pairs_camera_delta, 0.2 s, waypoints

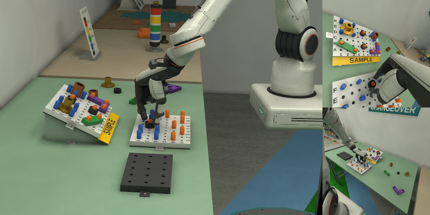R -35 28 1665, -2 95 31, -65 -25 72, 20, tips 21 37 176, 22 93 178, 9 63 90, -14 60 80, -32 59 73. Camera 591, 3 -95 -31

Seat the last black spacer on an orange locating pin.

position x=-5 y=-32 z=+12 rotation rx=+0.1 ry=+0.6 rz=+0.1 grip=-1 thumb thumb_x=+0 thumb_y=+1 thumb_z=+0 index index_x=+0 index_y=+1 index_z=+0 middle middle_x=+0 middle_y=-1 middle_z=+9 ring ring_x=+1 ring_y=-2 ring_z=+8 little little_x=+1 little_y=-3 little_z=+6
